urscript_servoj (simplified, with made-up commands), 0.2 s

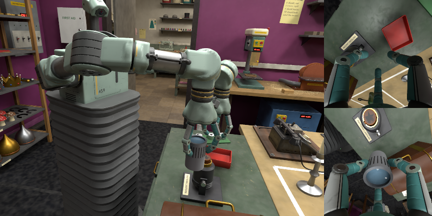R joints 111 19 -114 69 -96 99 -127, 602 -138 246, 1 0 -100, 77 -63 0, 51, tips 0 -33 146, 29 16 146, -29 17 146. L joints 89 20 -81 74 -134 121 115, 585 110 192, -1 0 -100, -22 97 0, 52, tips 0 34 147, 30 -17 147, -30 -17 147. Torso joints 429. Base. Camera 792 -657 566, -49 80 -35, 85 53 4
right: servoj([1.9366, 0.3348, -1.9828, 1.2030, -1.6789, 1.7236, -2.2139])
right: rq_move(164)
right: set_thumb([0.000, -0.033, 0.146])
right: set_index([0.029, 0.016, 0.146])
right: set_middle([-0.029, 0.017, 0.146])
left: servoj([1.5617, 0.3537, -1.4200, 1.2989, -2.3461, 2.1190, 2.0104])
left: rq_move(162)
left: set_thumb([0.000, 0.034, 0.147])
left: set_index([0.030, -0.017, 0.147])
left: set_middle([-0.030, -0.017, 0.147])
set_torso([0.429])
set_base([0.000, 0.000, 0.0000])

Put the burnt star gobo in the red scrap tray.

right: servoj([1.9715, 0.4621, -2.0243, 1.2136, -1.6854, 1.7470, -2.3216])
right: rq_move(191)
right: set_thumb([0.000, -0.010, 0.136])
right: set_index([-0.002, 0.000, 0.130])
right: set_middle([0.002, 0.001, 0.130])
left: servoj([1.5552, 0.1761, -1.4208, 1.1592, -2.3598, 2.0966, 2.0584])
left: rq_move(161)
set_base([0.000, 0.000, -0.0001])
